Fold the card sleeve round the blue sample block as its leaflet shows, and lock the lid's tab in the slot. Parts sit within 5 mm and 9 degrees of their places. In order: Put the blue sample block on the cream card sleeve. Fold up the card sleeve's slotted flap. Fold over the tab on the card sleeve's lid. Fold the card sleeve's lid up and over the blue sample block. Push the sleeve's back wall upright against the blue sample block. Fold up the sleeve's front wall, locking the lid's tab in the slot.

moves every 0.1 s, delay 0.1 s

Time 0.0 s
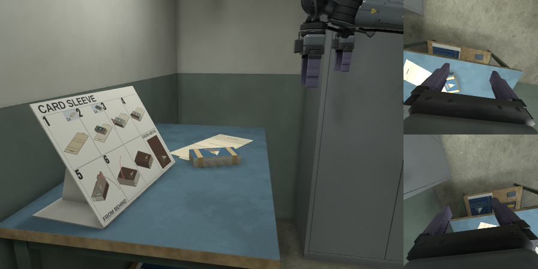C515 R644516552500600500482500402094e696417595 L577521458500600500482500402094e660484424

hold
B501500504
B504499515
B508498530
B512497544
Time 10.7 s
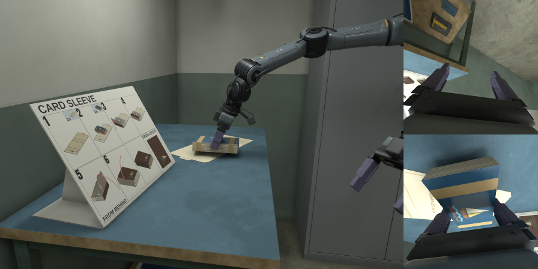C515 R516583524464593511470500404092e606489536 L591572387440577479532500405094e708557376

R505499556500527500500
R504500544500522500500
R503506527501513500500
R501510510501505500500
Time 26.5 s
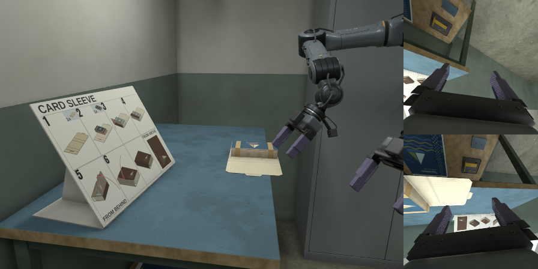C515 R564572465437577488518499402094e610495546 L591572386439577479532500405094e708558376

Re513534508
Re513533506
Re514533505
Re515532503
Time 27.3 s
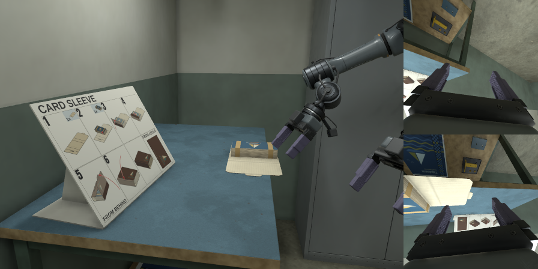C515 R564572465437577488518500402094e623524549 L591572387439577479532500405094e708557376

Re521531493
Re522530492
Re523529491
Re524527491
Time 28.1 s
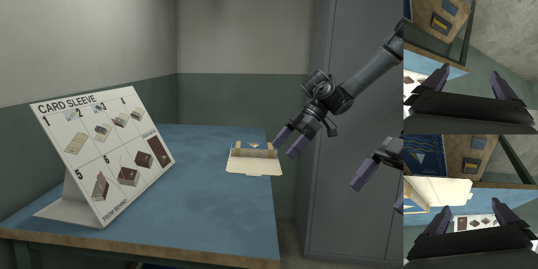C515 R564573465437577488518499402094e643547541 L591572387439577479532500405094e708557376

Re518513495
Re517511496
Re515509497
Re510505499
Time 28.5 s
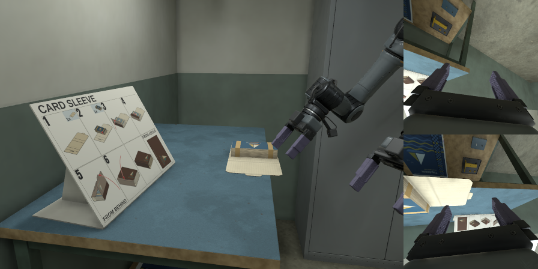C515 R564572465437577488518499402094e651553538 L591572387439577479532500405094e708557376

hold
hold
hold
R500500500 B500500497
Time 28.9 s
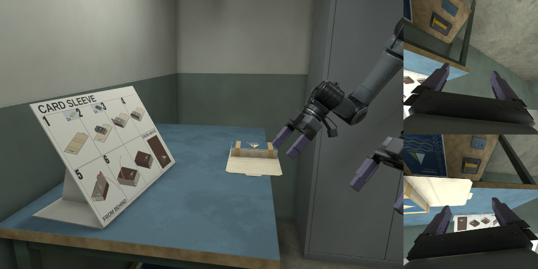C515 R564572465437577488518499402094e652553539 L591572387439577479532500405094e708557376

B500500488
B500499474
B500499459
B500498447
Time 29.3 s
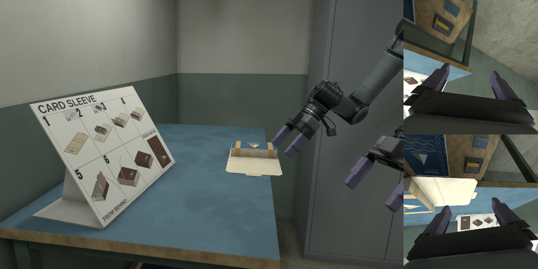C515 R565572474436577491513499401094e658553544 L587572393438577483527500404094e701557377

B499498437
B499498432
B500498429
B500498430
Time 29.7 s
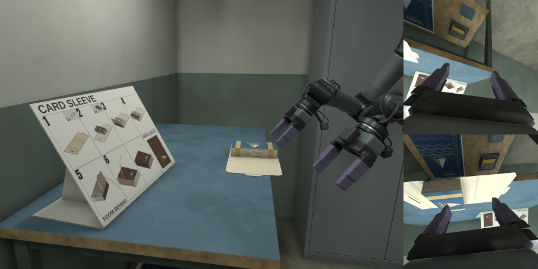C515 R570572505436577504493499400094e675553555 L576572422436577495508500400094e684557383

B500498434
B500498441
B499498450
B499499463
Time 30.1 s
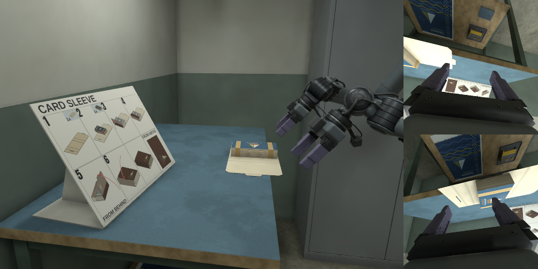C515 R580572534438577516474499403094e693553562 L570572451436577507488500401094e670557391

B500499477
hold
hold
hold
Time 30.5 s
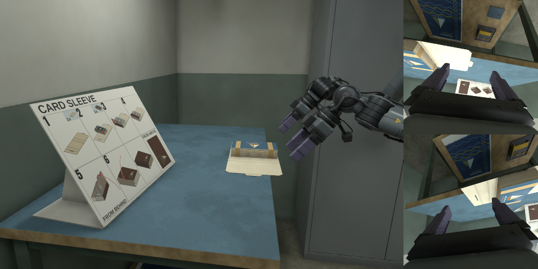C515 R584572542439577520469499405094e697553564 L570572460437577511483500402094e667557394

hold
hold
hold
hold
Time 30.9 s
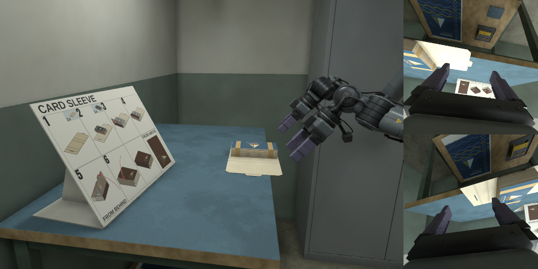C515 R584572541439577520469499405094e697553564 L570572459437577511483500402094e667557394

hold
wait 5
R500502500497504504460 L500502501504496502460
R500504501494508509460 L501504502509491505460
R501507502490512514460 L502507503515485508460
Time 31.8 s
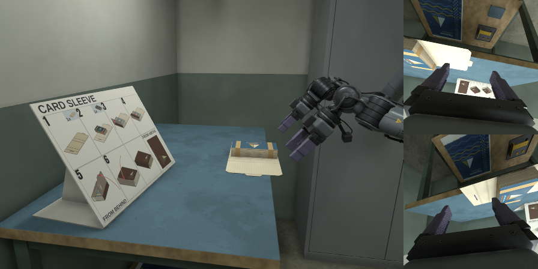C515 R584573541436575520465495407094e698550570 L570573460435575511487504401094e667556390

R502509502486516518500 L502509503519481510500
R502511503484517520460 L502511502522480512500
R502512504482516522460 L502511502524481513460
R503511504480515523467 L503511503527482513460
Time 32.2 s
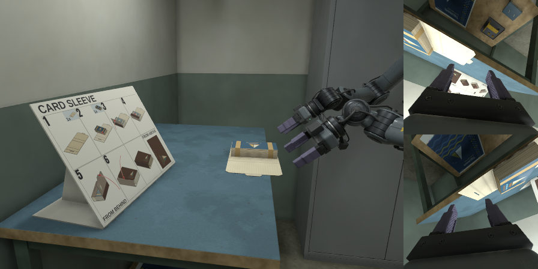C515 R584577542423560522450465421053e698539585 L570577461421560512511533406060e665554383

R505511505478515525500 L504512504530482514472
R504512504476513527500 L505513504532484515500
R504512503475510527500 L505512504534487515500
R504512502474507527500 L505512504535491515500e523509511
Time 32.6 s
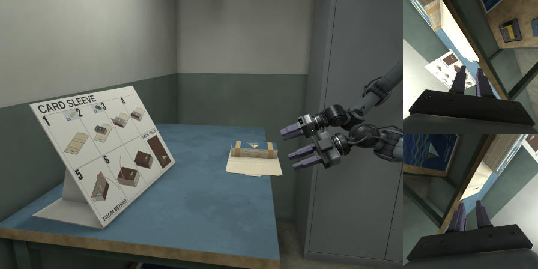C515 R586582544409536523458424451026e705545580 L572582463407536512521575437025e677560389

R504512502472504526500 L505512505535494515500e519507511
R503511501474501524500 L504511505534497513500e516506514
R502510502478499521500 L504510505530499511500e512504515
R499510502484499515500 L500510504522500508500
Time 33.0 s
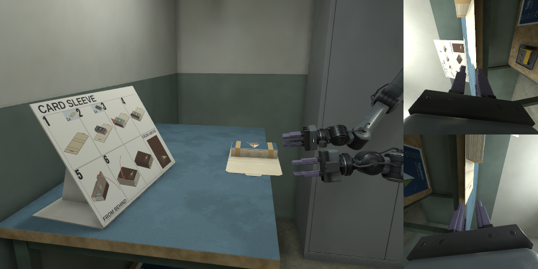C515 R588587545402508518489401488026e709551572 L574587465402509516506599484025e684562395

R493511501491499507500 L493511503511500505500
R491509501 L491509502504500502500
R494504501499500501500 L494504501
hold
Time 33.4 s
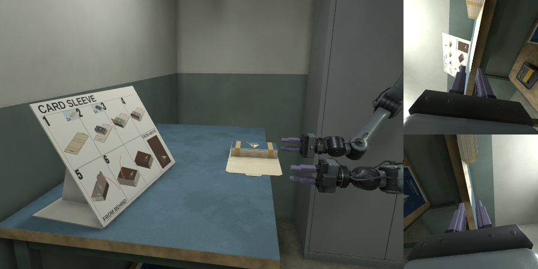C515 R585591546401500517500400500026e708553568 L572591466401500517500600500025e683563400

hold
R501500500
R497500501 L497500501
R491500502 L491500501
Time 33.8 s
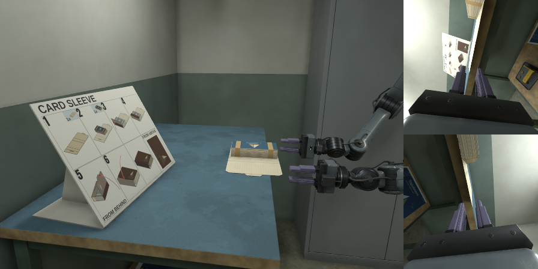C515 R586592546401500517500400500026e708553568 L572591466401500517500600500025e683562400

R485499502e488499498 L485500502
R482500503e485499498 L482499503
R482500503 L483499503
R486500503 L486500502
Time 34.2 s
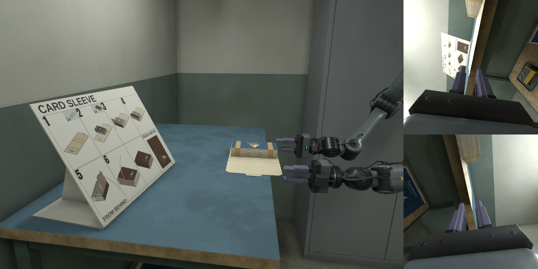C515 R579592547401500517500400500026e702553567 L565591467401500517500600500025e678562403

R491500501500500500474 L491500501500500500496
L496500501
R500500500
hold
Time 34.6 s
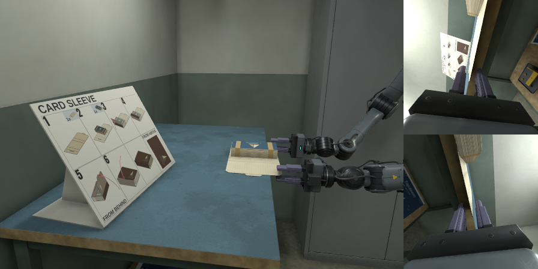C515 R576592547401500517500400500018e700553566 L562591467401500517500600500025e676562405

hold
hold
R500498500504500499500 L500499500
R500495500510500498500 L500497500498500501500
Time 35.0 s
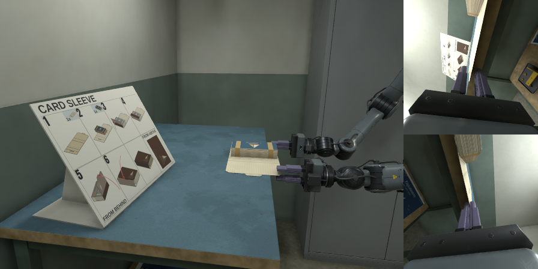C515 R576591547401500517500400500000e700553566 L562591467401500517500600500021e676562404

R499490499519500497500 L500495501496500502500
R499485497528500495500 L499493502494500503500
R499482495534500494500e492490513 L499492502493499503500
R498482493537500494500e489489512 L499491501493499504500
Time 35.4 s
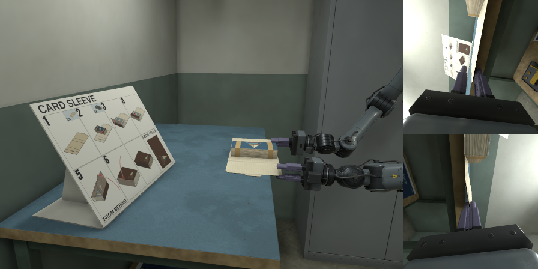C515 R576586546401500517494406466000e699550570 L562589468401498517497600493021e676561404

R498484492538499494500e489490509 L499491501493500504500
R498486490538499494500e490492506 L499491501493500503500
R498489489538500494500e489494504 L499490501493499503500
R498492489538500493500e488495502 L498491501493499504500
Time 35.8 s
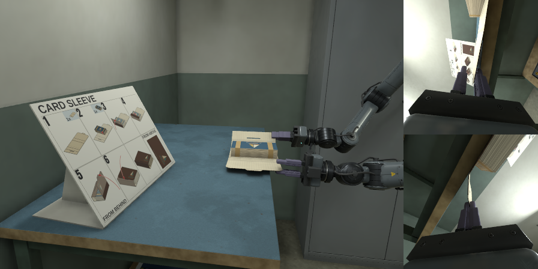C515 R575580542401500517487440421000e694546573 L562585468401495516492598482021e674561404

R498494489539500493500e488495500 L494491502493500504500
R498495488539500494500e487496499 L490493502494500503500
R497498489538500493500e487496498 L486496502
R497500489538500493500e488497497 L482497503499500500500
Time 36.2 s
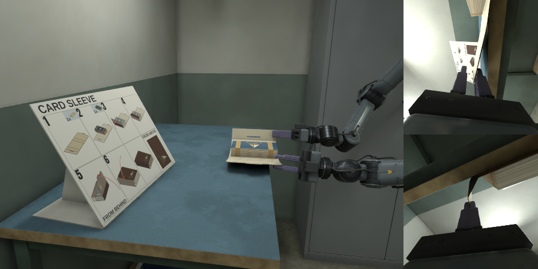C515 R574577538401500517483495402000e688545573 L559582469402491516487595473021e670560405

R498502490539500493500e489497495 L481498502
R498504491539500493500e489497495 L481499501
R498505492538500493500e489497495 L483500499
R498506492538500493500e489498495 L486499496500500498500
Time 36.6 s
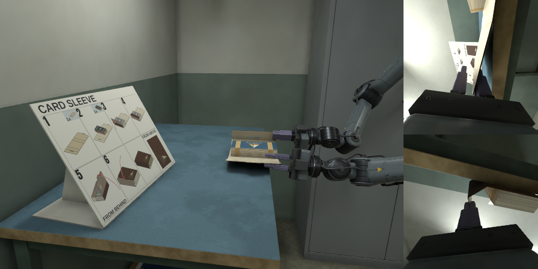C515 R574578533401500517485552416000e683544571 L550581470402491516487595472021e665558409

R498508493538500493500e489498495 L491497491499500497500
R499509495538500493500e490497495 L494496487499500497500
R499510497537500493500 L497497487500500496500
R499510498535499494500 L498497488500500496500
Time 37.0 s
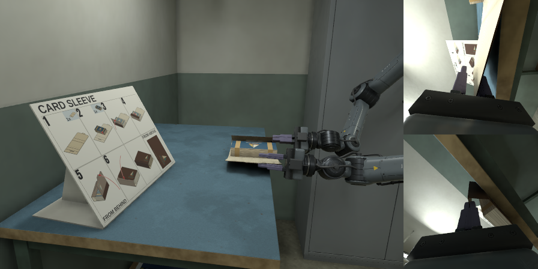C515 R573582531401500517493591459000e679543568 L547580466401496516491595472021e664557403

R500510500529499495500 L498498490499500497500
R500507500521500496500 L498498492499500498500
R500504500512500498500 L500499496500500499479
R500502500505500499500
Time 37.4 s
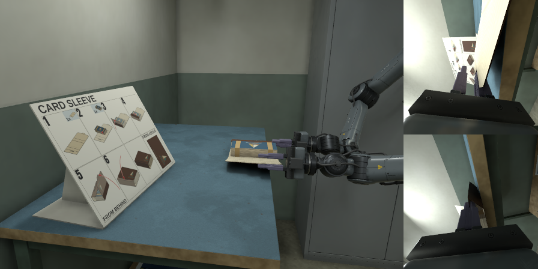C515 R573585531401500517499600496000e678543566 L546579462401500516495596471021e665557399

L500500500
L500500500
hold
hold
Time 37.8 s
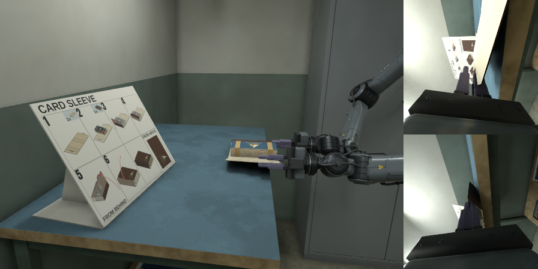C515 R573586531401500517500600499000e678543566 L546579461401500516495596471001e665557399

hold
hold
L500500500497501500500
L500501500491500501500e494497495
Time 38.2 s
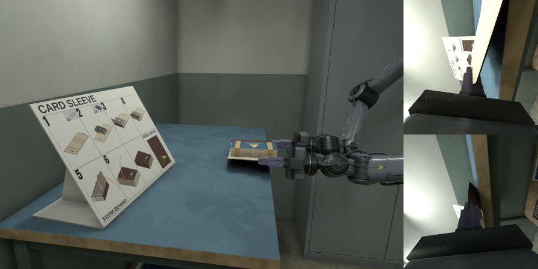C515 R573586531401500517500600498000e678543566 L546579461401500517495595469000e664557399

L500503500484500503500
L500505500476500504500
L500506500471500504500
L500507501468500505500
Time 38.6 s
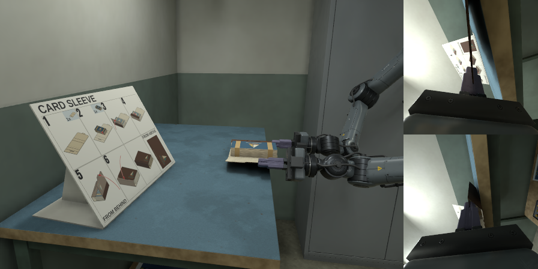C515 R573586531401500517500600498000e678543567 L546581461401500516490579440000e661555397

L500508502467500505500
L501507503467500505500e488493500
L501506504467500505500
L501506504467500505500
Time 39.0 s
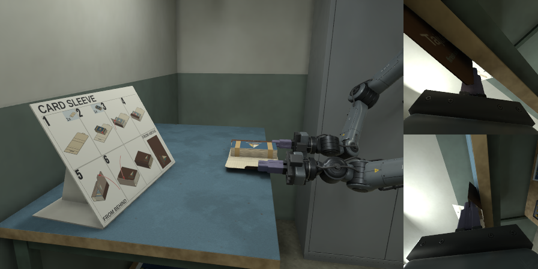C515 R573585531401500517500600498000e678543566 L546584463401499516485539409000e656553398

L501506505468500505500
L501505504470500504500
L500503504475500503500
L500502502482500502500
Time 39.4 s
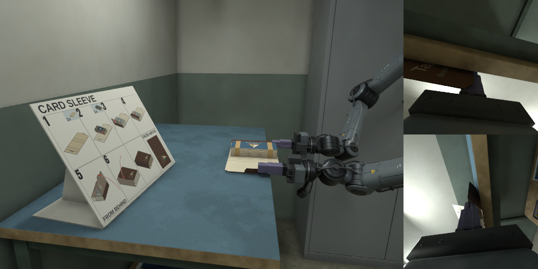C515 R573586531401500517500600498000e678543566 L546586465401500516484495401000e654551400

L500501501490500501515
hold
L500501500499500500500
hold
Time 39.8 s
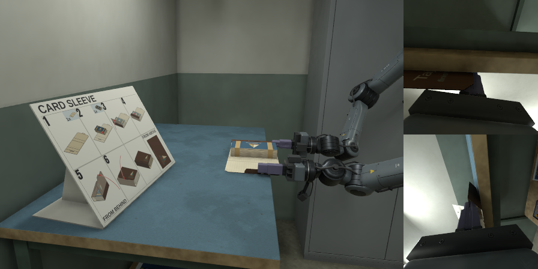C515 R573586531401500517500600498000e678543566 L547586465401500517484486402000e653551400

hold
hold
R500499500497500501500 L500500501502500500500
R500498500491500502500 L501501503504500499500
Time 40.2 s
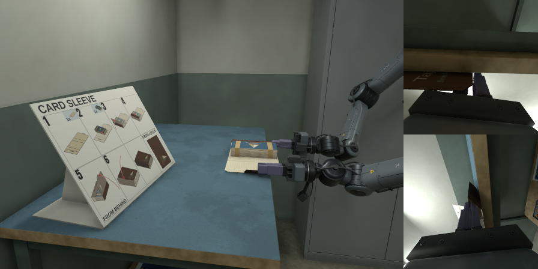C515 R573585531401500517499600496000e678543566 L546586465401500516484486402016e653551400

R500496501484500503500e501499503 L501502506505500499500
R500495502476500504500e503499505 L501502507506500499500e499500506
R500494503472500504500e506500505 L501502507506500499500
R501494503472500505500e508501505 L501501508505500499500
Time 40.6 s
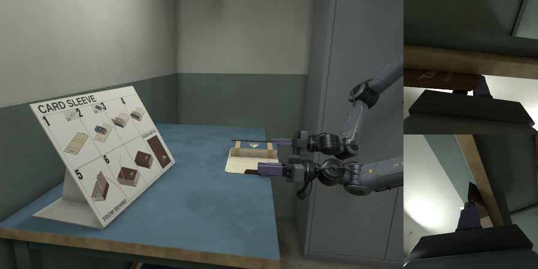C515 R573583532401500517494593464000e679543568 L547587467401500516484495401016e653551403

R501496503476500504500e506502504 L502502509504501499500
R501498503482500503500e505501503 L502502509503501499500
R501498501490500502518 L502502505502500499500
R500499500496500501500 L501501502
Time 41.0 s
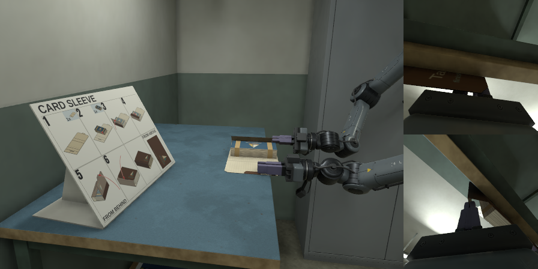C515 R573582533401500517490579440000e682543569 L547587470401500516484500401016e654552406

hold
hold
hold
hold
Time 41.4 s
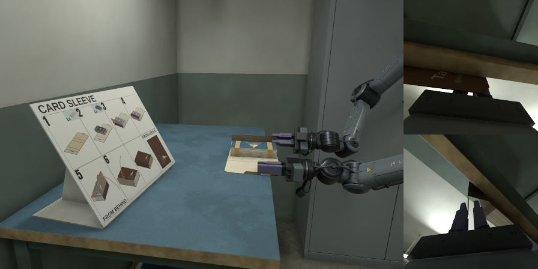C515 R573582533401500517489579439019e682544569 L547587470401500516484500401016e654552406

R501500501497500500500 L504498499501500500500
R501499502491500501500 L512493498502500500500
R501498504482500503500 L519491496506500499513
R502497506473500505500 L524491495513500498500
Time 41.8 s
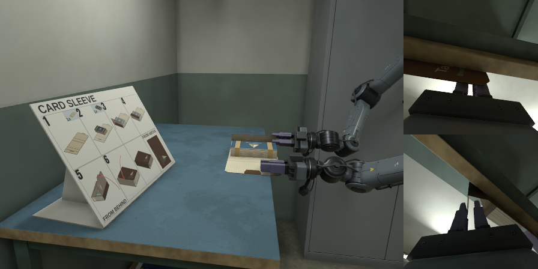C515 R573581534401500517488569428019e683544570 L552585469401500516484504401016e656553401

R502497508468500506500 L525493496521500497500
R502498509466499506500e509500507 L524497498527500496500
R509499508466500506510e511500508 L522500498530500495500
R521500504468500505500 L522501498531500495500e518507494
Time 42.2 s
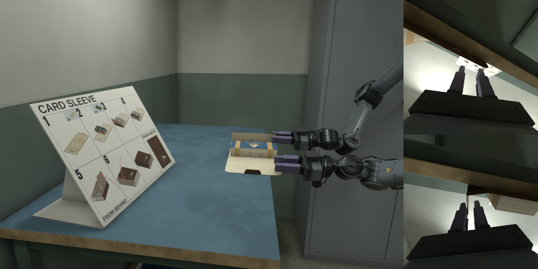C515 R575580537401500517484524404018e688545572 L563583468401500517485542410029e664556396

R522504500468500505500 L522502498531500495500e518506495
R512507498466500506500 L521503498531500495500e519507497
R502508496465500507500 L514504498530500496500
R498509496465500506500 L506506498530500496500
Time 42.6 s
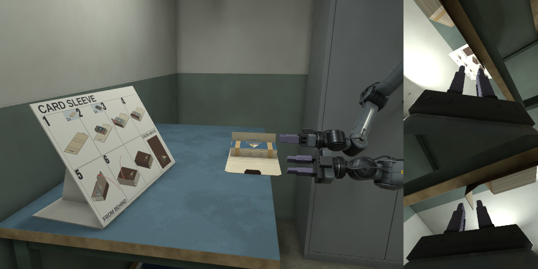C515 R581583536401500517484473405028e694548572 L571585467401500517490579439029e672559394

R498509496465500506500 L502508498531500495500
R500509496465500506500 L501510498531500495500
R500510495465500506500e505507490 L499510499528500495500e507503506
R499510496466500506500 L497509499524500496500e503501505
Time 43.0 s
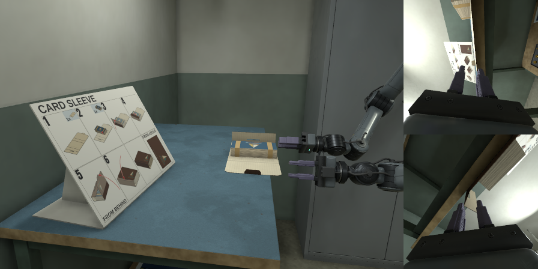C515 R581587535401500517488427433028e697552566 L572589466401500516497598480029e677561397

R496507497470500505500 L491505500517500497500
R492505499477500503500 L484503501508500499500
R487504501486499502500 L480501503
R482501503 L481500503500500500500
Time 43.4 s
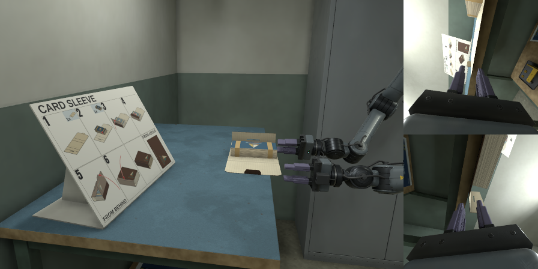C515 R577590534401500517493408462028e697554562 L566590467401500516499600496029e675561401

R485499502 L487499503
R494500500500500500500
R500501500
hold
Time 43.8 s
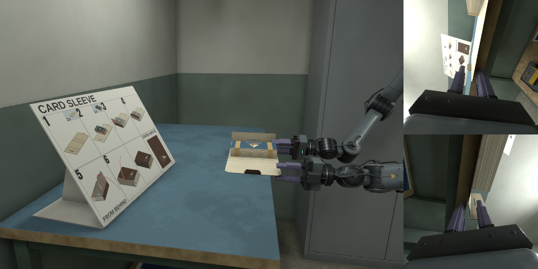C515 R574590534401500516494407463028e695554561 L562590467401500517499600496029e673560402

hold
R499499500500501500472 L498500500500501500471
R499500500 L497500500
L498500500
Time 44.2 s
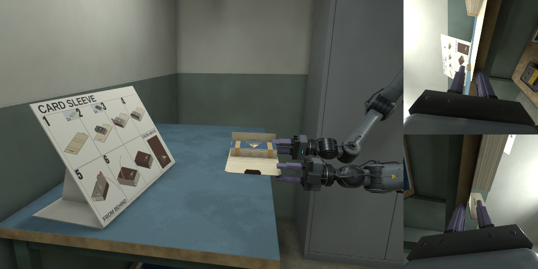C515 R573590534401500517494407463028e695554560 L562590467402500517499600496024e673560402

L499499501499500500500
L500492502493500501500
L500483502486500502500
L501474506476500504500
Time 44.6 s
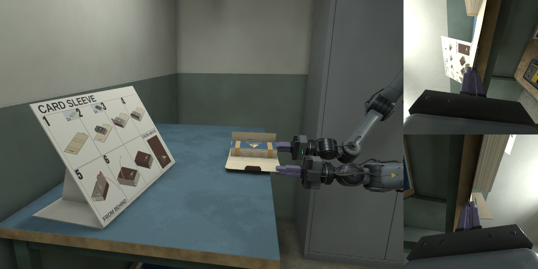C515 R573590535401500517494407463001e695554560 L562587468402500517498599485000e672560400

L502467511468500506500e484493489
L502465516465500506500
L503466521464500506500
L504469526463500507500
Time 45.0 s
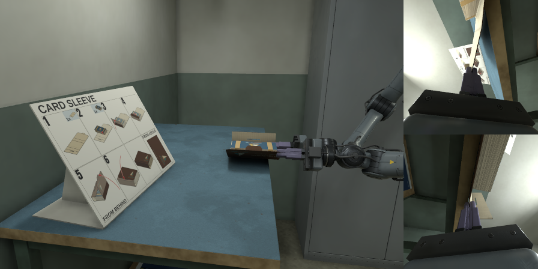C515 R573590535402500517493407463000e695554560 L563572474401500517490578438000e665557398

L505473529463500507500e481493515
L505478532463500507500e481492520
L506483534463500507500e484493525
L506489535463500507500e486493529
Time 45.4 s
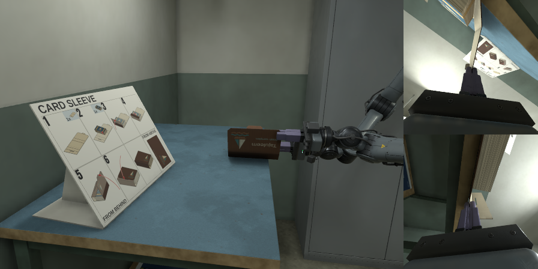C515 R573590535402500517493407463000e695554560 L565562487402500518483531406000e657554405

L506494535462500507500e488492531
L506499534462500507500e491492532
L505503532463500507500e493492532
L505509528463500507500e495492529
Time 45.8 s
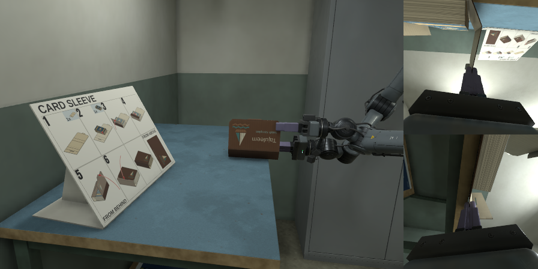C515 R573590535402500517494407463000e695554560 L567561501401500517483473405000e653550418

L504515523464500506500e497493526
L502522514466500506500
L501528506470500506500
L500528499480501504500
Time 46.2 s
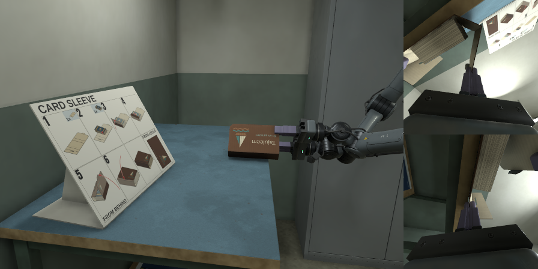C515 R573590534402500517494407463000e694554560 L568570507401500517489428431001e653548428

L499523495492501501523
L499508492504500499500
L498493490514500498500
L497483486524500496500e495502479
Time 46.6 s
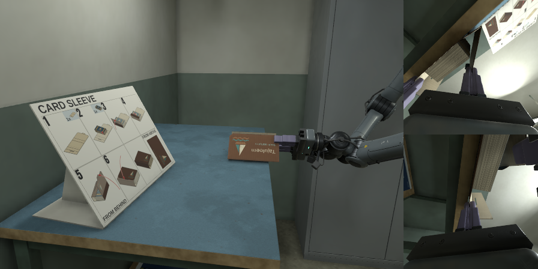C515 R573590534402500517494407463000e695554560 L568574505402500517488430430000e654549426

L497478482531500495500e495503475
L496478480535500495500e499504474
L500482481533500494540e503505476
L515490483522500495540
